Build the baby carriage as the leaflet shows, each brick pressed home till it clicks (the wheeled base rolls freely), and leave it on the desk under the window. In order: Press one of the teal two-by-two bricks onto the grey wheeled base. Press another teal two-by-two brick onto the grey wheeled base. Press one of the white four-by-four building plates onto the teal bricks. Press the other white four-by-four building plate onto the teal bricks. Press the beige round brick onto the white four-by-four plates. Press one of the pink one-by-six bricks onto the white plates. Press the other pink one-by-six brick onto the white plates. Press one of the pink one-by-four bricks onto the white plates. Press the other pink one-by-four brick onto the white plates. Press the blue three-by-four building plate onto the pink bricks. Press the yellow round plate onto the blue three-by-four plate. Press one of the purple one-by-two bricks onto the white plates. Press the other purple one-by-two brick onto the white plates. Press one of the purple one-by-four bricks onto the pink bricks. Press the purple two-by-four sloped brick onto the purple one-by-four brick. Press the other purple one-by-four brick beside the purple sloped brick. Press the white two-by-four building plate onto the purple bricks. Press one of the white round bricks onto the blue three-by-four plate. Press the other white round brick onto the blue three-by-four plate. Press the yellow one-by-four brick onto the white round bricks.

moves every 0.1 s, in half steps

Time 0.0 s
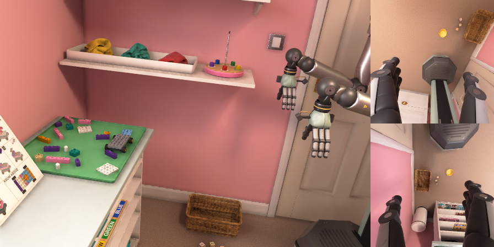C523 R636625635499600500504500400126t500425645i523574647m500574647r477574647e721597630 L637634531501600500496500600126t500576645i523426647m500426647r477426647e722597513

R503498500 L503498500
Li500498499r500498499
Li500490495r500490495
Li500486493r500486493
Li500480489r500480489
Li500484491r500484491
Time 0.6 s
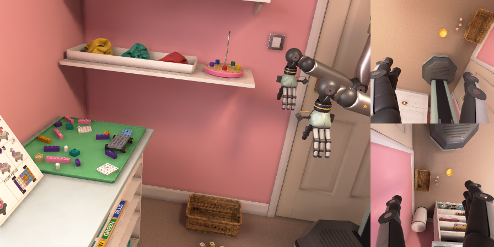C523 R636625635499600500504500400126t500425645i523574647m500574647r477574647e721597630 L637634531501600500496500600126t500576645i523413640m500426647r477413640e722597513

Li500487491r500487491
Li500491492r500491492
hold
hold
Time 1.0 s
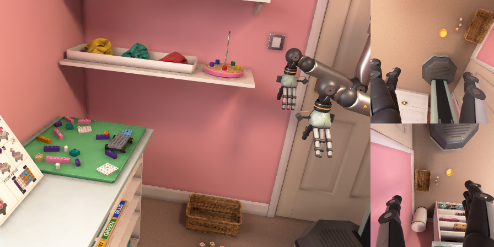C523 R636625635499600500504500400126t500425645i523574647m500574647r477574647e721597630 L637634531501600500496500600126t500576645i523400631m500426647r477400631e722597513

R505498494
R514498488 Li500499500r500499500
R527500473
R542500460
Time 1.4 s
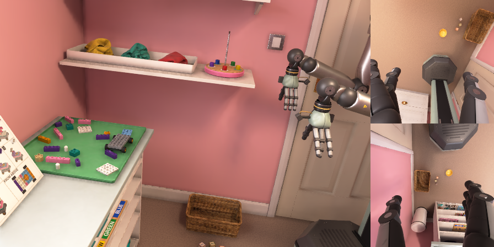C523 R638625631499600500504500400126t500425645i523574647m500574647r477574647e724598629 L637634531501600500496500600126t500576645i523397628m500426647r477397628e722597513

R550498451
R552498448
R554498446
R554498446
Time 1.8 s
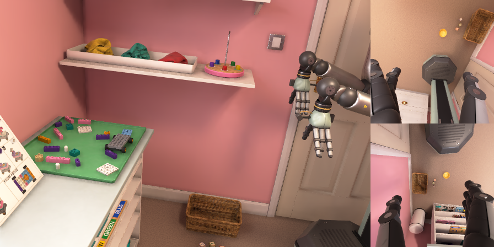C523 R649625620499600500504500400126t500425645i523574647m500574647r477574647e734598629 L637634531501600500496500600126t500576645i523397629m500426647r477397629e722597513

R551498446
R550500448
R542500460
R530498473
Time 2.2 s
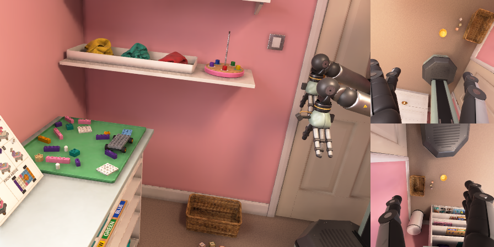C523 R659625609499600500504500400126t500425645i523574647m500574647r477574647e742597631 L637634531501600500496500600126t500576645i523398629m500426647r477398629e722597513

R516498485
hold
hold
R501500501
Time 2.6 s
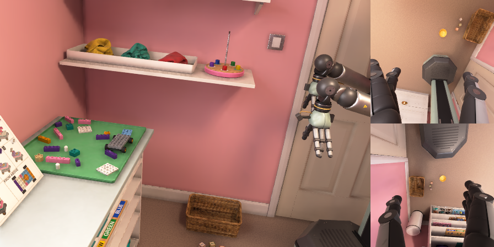C523 R661625607499600500504500400126t500425645i523574647m500574647r477574647e743597631 L637634531501600500496500600126t500576645i523398629m500426647r477398629e722597513

B501501500
B505505500
B510510500
B516514500
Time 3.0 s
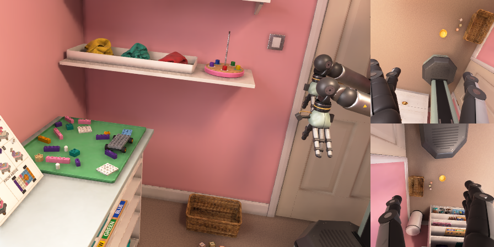C523 R660625606499600500504500400126t500425645i523574647m500574647r477574647e741597629 L636634529501600500496500600126t500576645i523398629m500426647r477398629e720597511

L497502495 B520519500
B525523499
B530528499
B534531500
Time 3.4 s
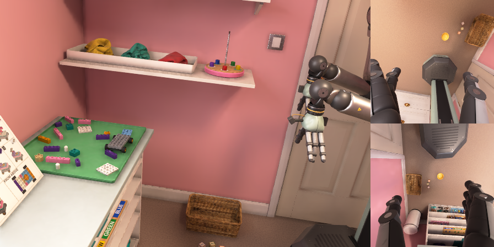C523 R649625596499600500504500400126t500425645i523574647m500574647r477574647e731597619 L625634519501600500496500600126t500576645i523398629m500426647r477398629e710597501

B536534500
B540538499
B544541499
B547543499
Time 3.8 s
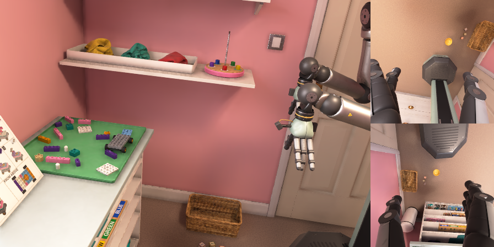C523 R632625579499600500503500400126t500425645i523574647m500574647r477574647e715597602 L608634502501600500496500600126t500576645i523398629m500426647r477398629e693597484

B549545499
B550547499
B551548500
B552549500
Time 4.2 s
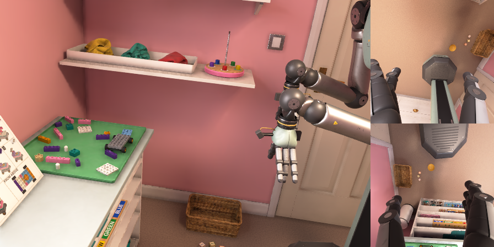C523 R611625557499600500503500400126t500425645i523574647m500574647r477574647e694597581 L586634481501600500497500600126t500576645i523398629m500426647r477398629e672597463

B553549499
B552549499
B552549499
B550547499
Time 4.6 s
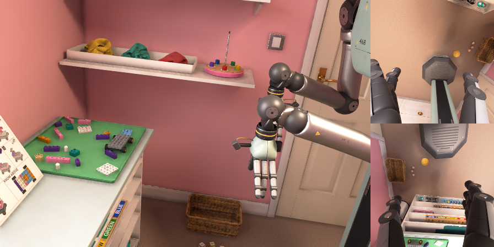C523 R589625535500600500503500400126t500425645i523574647m500574647r477574647e672597559 L564634459501600500497500600126t500576645i523398629m500426647r477398629e650597440

B550546499
B547543499
B544541499
B541539500
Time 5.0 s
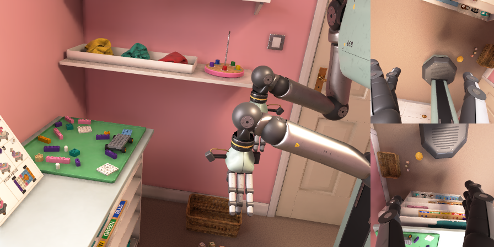C523 R569625515499600500503500400126t500425645i523574647m500574647r477574647e652597539 L544634439501600500497500600126t500576645i523398629m500426647r477398629e629597420

B538536500
B534532500
B530528499
B526524499
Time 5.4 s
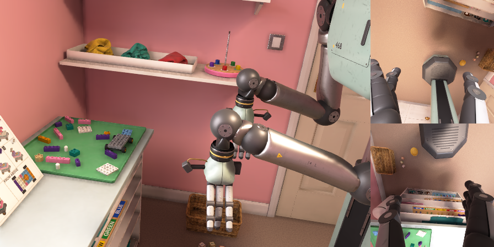C523 R554625500499600500503500400126t500425645i523574647m500574647r477574647e637597524 L529634424501600500497500600126t500576645i523398629m500426647r477398629e615597406

B522520500
B517516500
B512511500
B506506500
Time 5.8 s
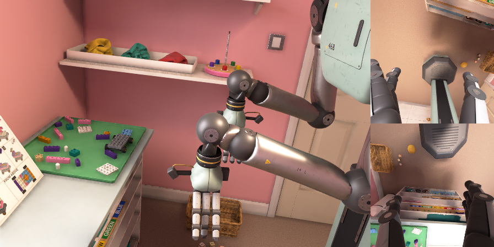C523 R546625493500600500503500400126t500425645i523574647m500574647r477574647e630597516 L521634417501600500497500600126t500576645i523398629m500426647r477398629e607597398

B503502499
B505500493
B512500485
B519500477
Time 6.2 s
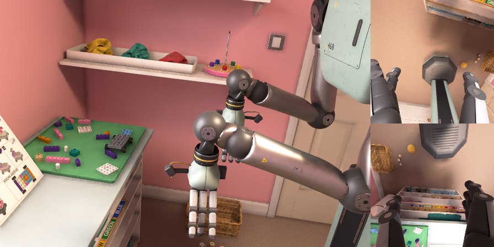C523 R546624495499600500500500400126t500425645i523574647m500574647r477574647e628597516 L519634419500600500499500600126t500576645i523398629m500426647r477398629e603597398

B526500469
B533500460
B539500452
B544499446
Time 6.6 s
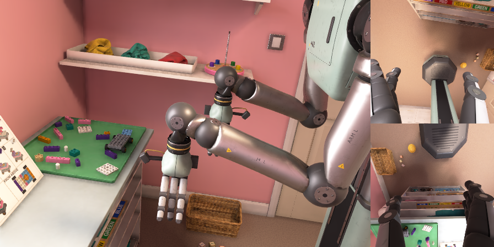C523 R536625505499600500489500401126t500425645i523574647m500574647r477574647e621597516 L501634433501600500511500599126t500576645i523398629m500426647r477398629e582597402

B549499441
B553498435
B557498431
B559498428
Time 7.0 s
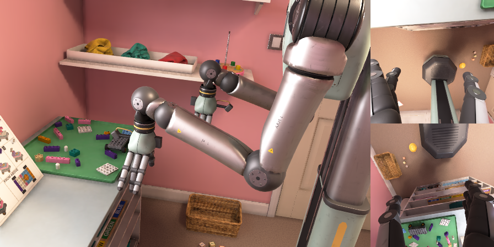C523 R525625524499600500470500405126t500425645i523574647m500574647r477574647e610597519 L476634460501600500530500595126t500576645i523398629m500426647r477398629e550597415

B561498425
B562497424
B563497423
B562498423
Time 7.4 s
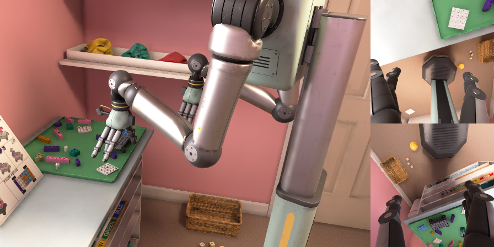C523 R516625549499600500448500414126t500425645i523574647m500574647r477574647e598597524 L454634498501600500551500586126t500576645i523398629m500426647r477398629e515597437

B562498424
B560498427
B557498430
B554498434
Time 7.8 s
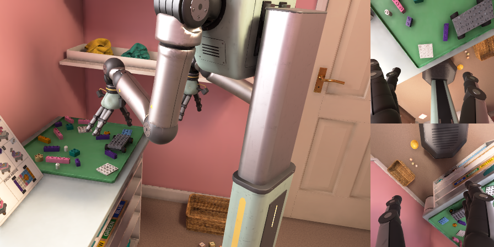C523 R513625575500600500430500428126t500425645i523574647m500574647r477574647e588597532 L441634539501600499569500572126t500576645i523398629m500426647r477398629e488597465

B550498439
B545499445
B539500451
B534500458
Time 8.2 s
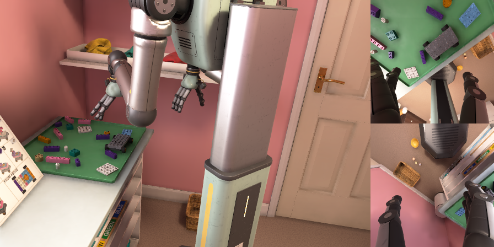C523 R516625595500600500419500441126t500425645i523574647m500574647r477574647e582597540 L439634572501600499581500559126t500576645i523398629m500426647r477398629e471597491

B527500467
B521500475
B514500482
B507500491
